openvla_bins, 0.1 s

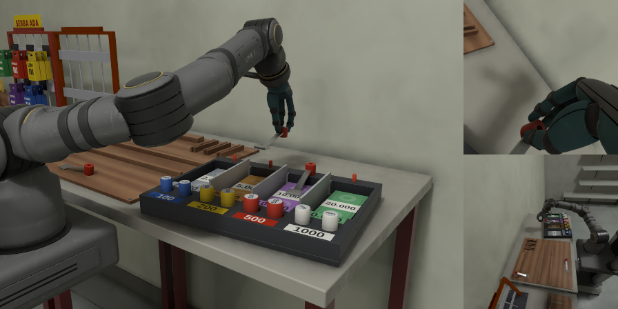R 106 -61 930, 2 97 23, 53 -20 82, 11, tips 13 32 105, 19 54 106, 2 57 107. Base. Camera 324, -1 -96 -29

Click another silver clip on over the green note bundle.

142 131 114 128 128 128 0 128 128 128 128 128 128 128 128 128 128 128 128
